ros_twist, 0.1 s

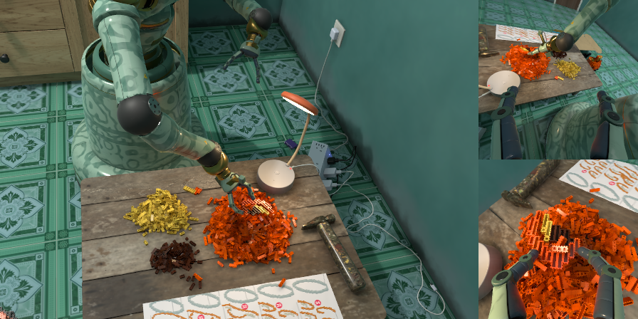R 507 -188 356, 73 -1 -68, -8 -99 -7, 42, tips 0 -27 96, 0 26 97. L 330 61 545, 18 -85 -49, -90 -34 26, 83, tips 0 50 96, 0 -49 97. Camera 753 -837 1271, -27 62 -73, 86 49 10

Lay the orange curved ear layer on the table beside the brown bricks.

right_twist: {linear: {x: 0.008, y: -0.005, z: 0.017}, angular: {x: 0.96, y: -0.29, z: -0.77}}
right_gripper: {position: 0.028}
right_thumb: {thumb_x: 0.000, thumb_y: 0.000, thumb_z: 0.000}
right_index: {index_x: 0.000, index_y: 0.000, index_z: 0.000}
left_twist: {linear: {x: 0.000, y: 0.000, z: 0.000}, angular: {x: 0.00, y: 0.00, z: 0.00}}
left_gripper: {position: 0.083}
left_thumb: {thumb_x: 0.000, thumb_y: 0.000, thumb_z: 0.000}
left_index: {index_x: 0.000, index_y: 0.000, index_z: 0.000}
